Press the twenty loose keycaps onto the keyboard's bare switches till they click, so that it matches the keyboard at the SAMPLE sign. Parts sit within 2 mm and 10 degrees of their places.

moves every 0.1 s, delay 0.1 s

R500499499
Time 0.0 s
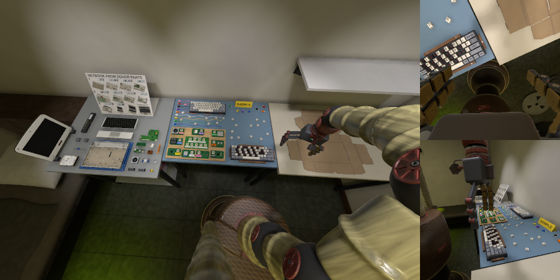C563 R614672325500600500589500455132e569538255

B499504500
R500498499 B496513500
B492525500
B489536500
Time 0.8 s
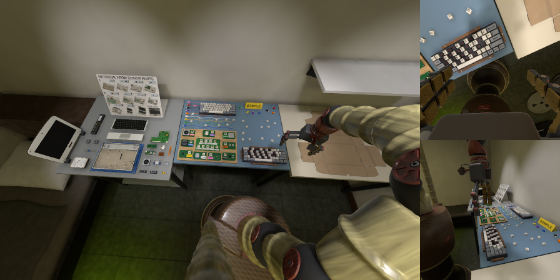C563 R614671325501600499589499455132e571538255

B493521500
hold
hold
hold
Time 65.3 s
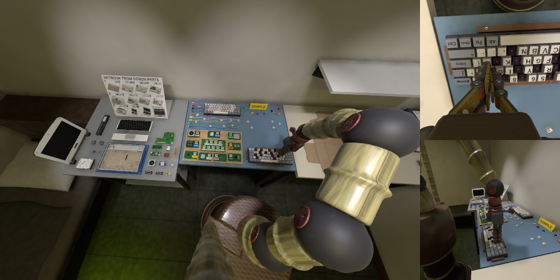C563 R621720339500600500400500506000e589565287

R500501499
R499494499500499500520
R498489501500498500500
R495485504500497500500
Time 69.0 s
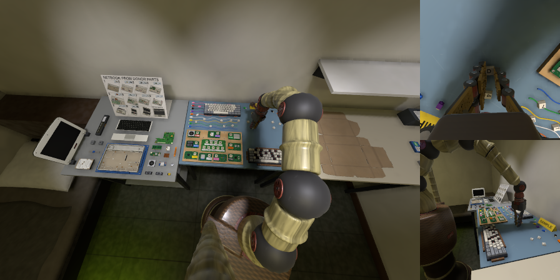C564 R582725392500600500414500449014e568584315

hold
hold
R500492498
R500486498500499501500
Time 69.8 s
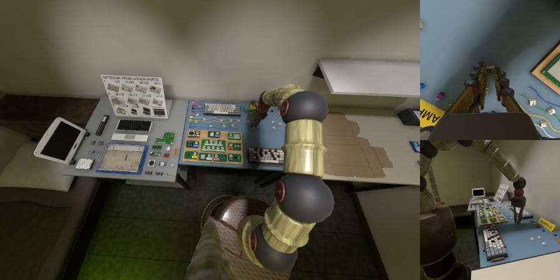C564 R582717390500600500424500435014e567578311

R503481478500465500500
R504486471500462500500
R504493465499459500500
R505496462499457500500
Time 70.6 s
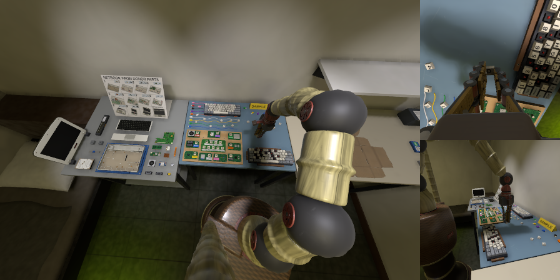C563 R585711362500600501537501407014e569563294

R505498460499455499500
R504499460499456499500
R505500461499459500500
R505502463500462500500
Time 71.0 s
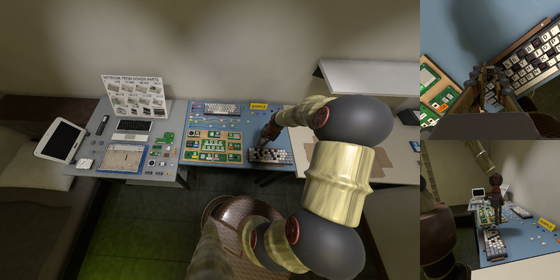C563 R587712346500600500585500448014e570558286

R504506468500466500500
R503508475499470499500
R502509484499478499500
R501506492500487500500
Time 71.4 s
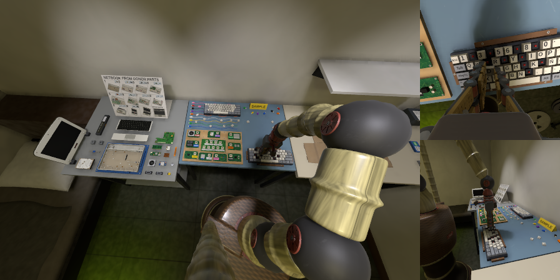C563 R588715336500600500599500489014e570557283

R500503496500494500500
hold
hold
hold
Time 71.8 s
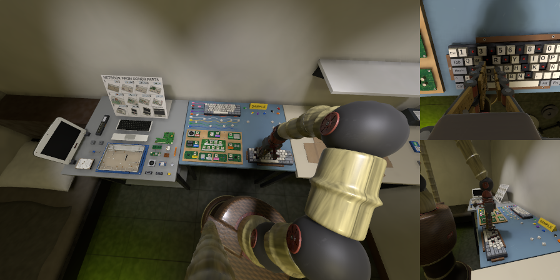C563 R588716335500600500600500494014e571557283

R501500499
R501502499
R501504499
R500504499
R500503498
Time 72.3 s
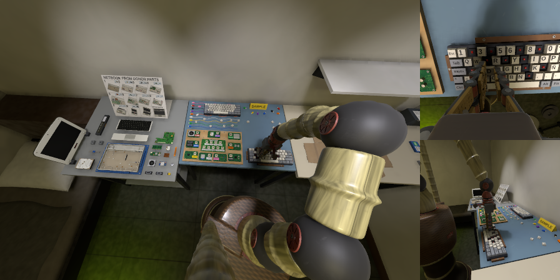C563 R588718335500600500600500494014e571559284

R500501498501500501510
R501499499501500501505
R501498499500500500500
hold
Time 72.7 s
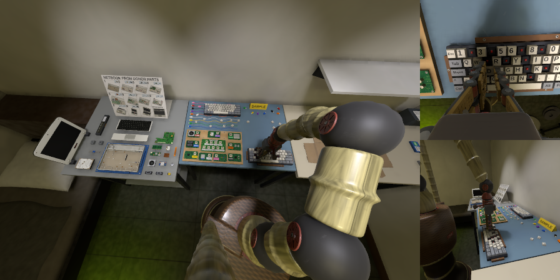C563 R588719335499600500600501494014e572559285

hold
hold
R500498499500500500490
R500497498
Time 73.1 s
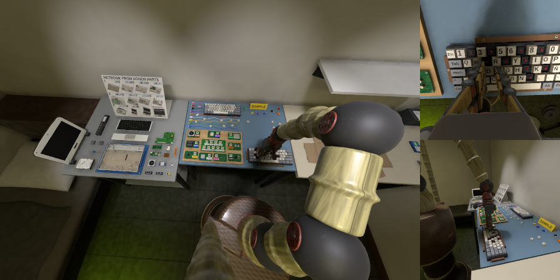C563 R588719335500600500600500494018e571559285

R501496498
R501496499
hold
hold
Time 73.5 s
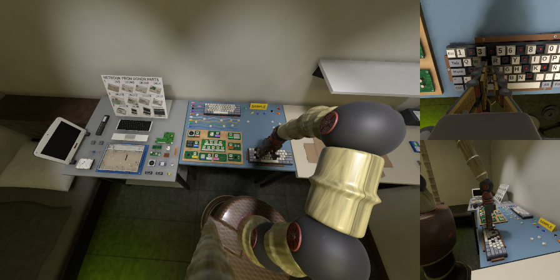C563 R588718335500600500600500494009e571558284

R500499498500500500491
hold
hold
hold
hold
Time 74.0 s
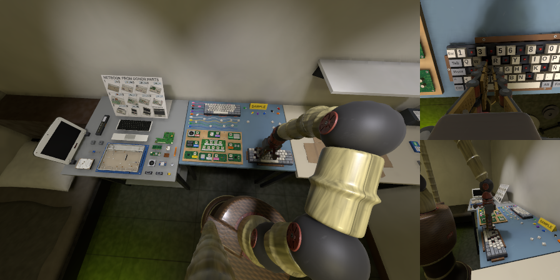C563 R588718335500600500600500494009e571558284

hold
R500499499
R500503499
R500507499
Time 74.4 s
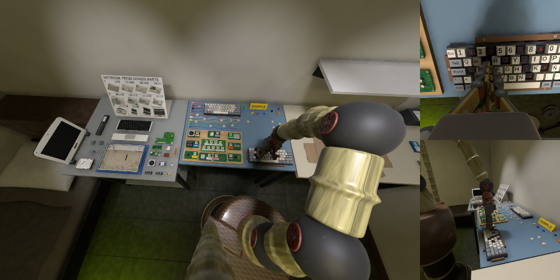C563 R588718335500600500600500494000e571559285

R501508499
R501509499
hold
hold
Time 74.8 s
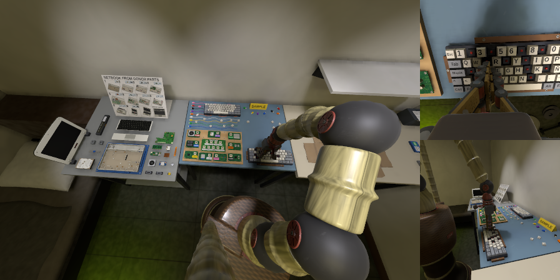C563 R589720336500600500600500494000e573560287

R501501499
R501494499501500500520
R502489501501498500500
R504485504501496500500
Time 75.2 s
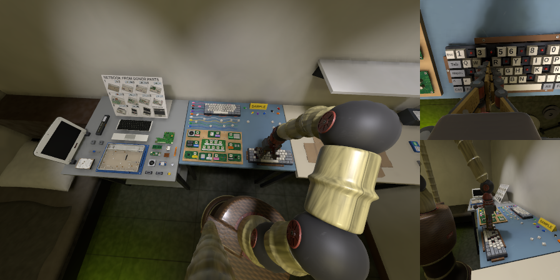C563 R588719335499600500600501495000e572559284

R508485511500494500500
R514486521500492500500
R521490533500489500500
R526494542500488500500
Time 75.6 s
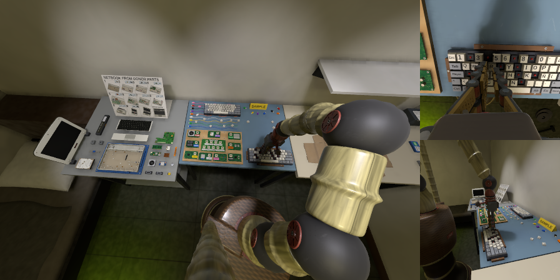C563 R593713343499600500600501505018e574559287

R529497548500487499500
R531498550501487499500
R532498551501487500500
R532498550501487500500
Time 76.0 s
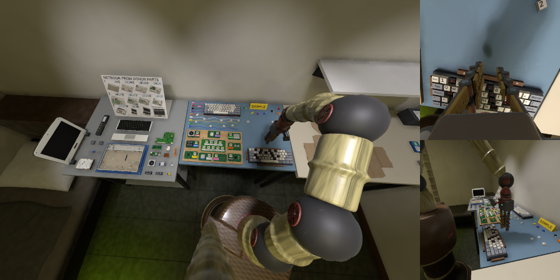C563 R605713363500600499597501524026e580568298

R530499547501486499500
R527500543502487499500
R522502536502488500500
R518506528501488500500
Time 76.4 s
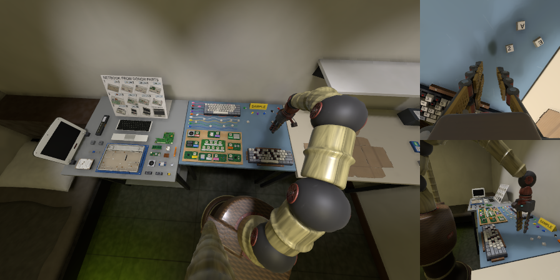C564 R617713383499600499590501543026e586580307

R513511519501489499500
R508514512501491499500
R504512506502494500500
R501508501501496500500
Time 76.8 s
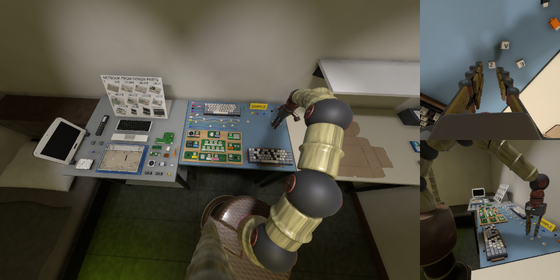C564 R622719391500600499583501556026e589589312

R500503499
hold
hold
hold
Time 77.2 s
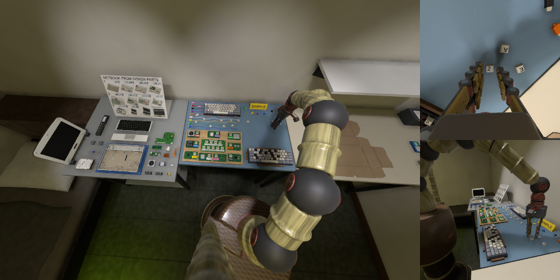C564 R622721392500600500581500558026e589590313

R501502498
R501505498
R500508498
R500507499501500500485
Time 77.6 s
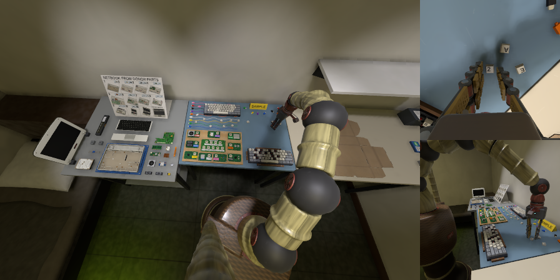C564 R622723392500600500582501558026e589591313

R500505499
hold
R500499498
R500499498
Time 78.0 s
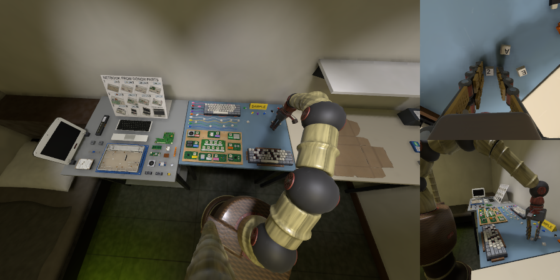C564 R622725392500600500582500558025e589592313

hold
hold
hold
hold
R500492499500500500495
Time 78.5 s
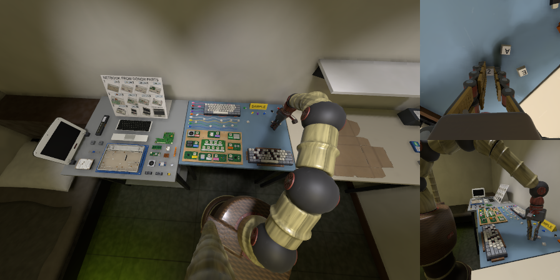C564 R622725392500600500582500558015e589592313

R500485499
R500482498500502500500
R499482497500504500500
R496480493500506500500
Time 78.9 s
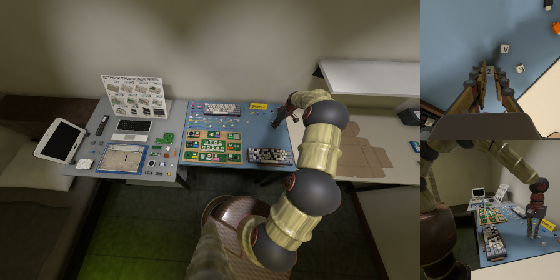C564 R622719391500600500583500556015e589588312

R492478489500509500500
R485481482500511500500
R479487475499512500500
R472493467499513501500
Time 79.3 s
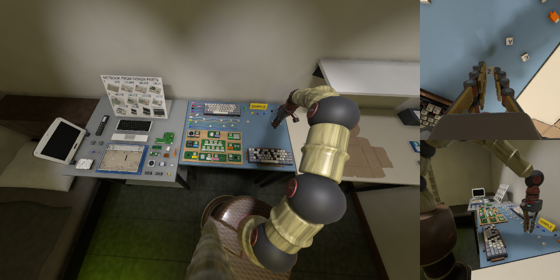C564 R616712384500600500591499542015e584578306

R467496462500513501500
R462498456500513501500
R461498454499513500500
R461498454499513500500
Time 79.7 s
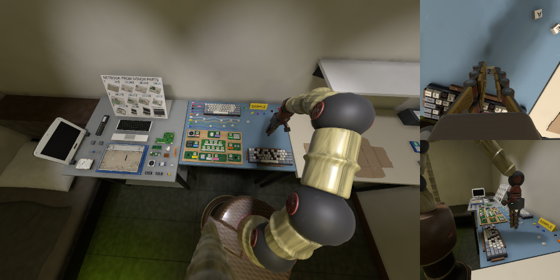C563 R601712367501600501597499524015e576566297

R462499456499513501500
R465501459499513501500
R469503464499512501500
R476506472499510501500
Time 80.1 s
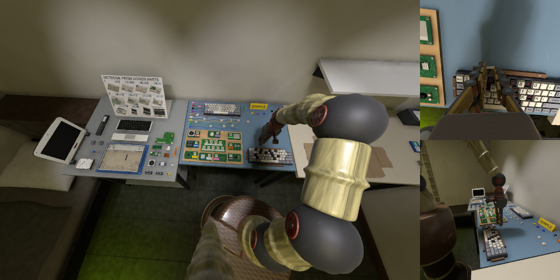C563 R586712350501600501600499505015e569559289

R484508480500509501500
R491508488500507501500
R496506494500504501500
R498503497
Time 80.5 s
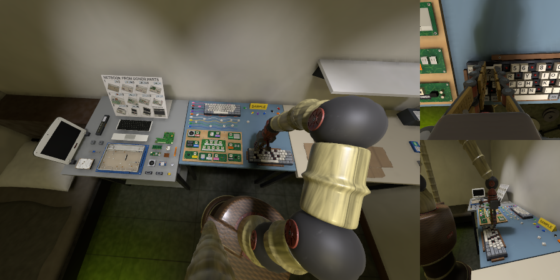C563 R581716345500600500600500494015e567559288

R500500498
hold
hold
R501500499
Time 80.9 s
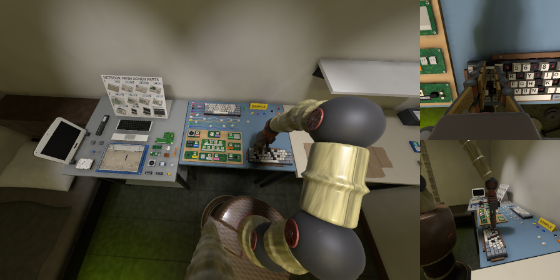C563 R580717344500600500600500494015e567560288

R501502499
R500503499
R500503499
R500502499
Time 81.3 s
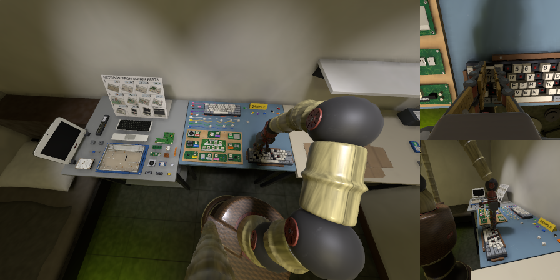C563 R580718345500600500600500494015e567561289

R501501499500500500510
R501499498500500500505
hold
hold
